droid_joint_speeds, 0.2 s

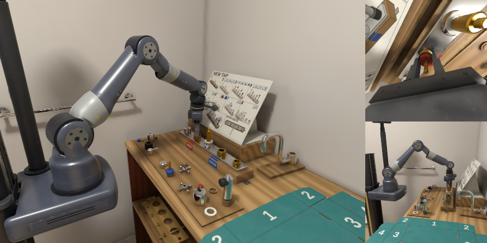R joints -14 55 61 0 64 -130, 614 137 83, 0 0 -100, -59 -81 0, 30. Torso joints 550. Base. Camera 51 -730 510, 46 82 -34, 87 -49 -1

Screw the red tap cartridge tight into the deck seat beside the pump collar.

[0.00, 0.00, -0.01, -0.01, 0.01, 1.61, 0.99, 0.000, 0.000, 0.000, 0.00]
